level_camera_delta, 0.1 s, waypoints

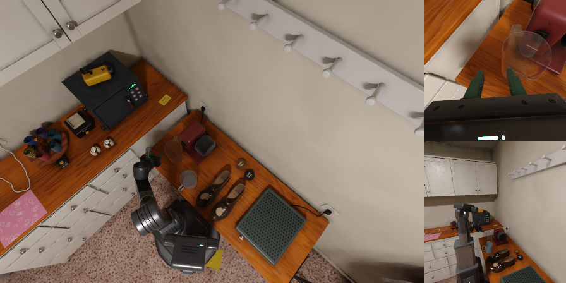R -330 1266 463, 14 74 66, 99 -6 -15, 42. Camera 1450, 1 92 40, 100 -1 0

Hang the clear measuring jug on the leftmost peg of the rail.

R528503547499501499500
